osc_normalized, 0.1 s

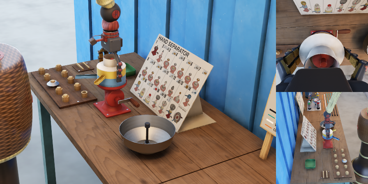R 573 99 146, -1 0 -100, 4 -100 0, 130. Camera -122 -1538 956, 40 80 -45, 90 -44 1

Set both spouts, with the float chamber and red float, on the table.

[0.000, 0.000, 0.000, 0.000, 0.000, 0.000, -0.69]
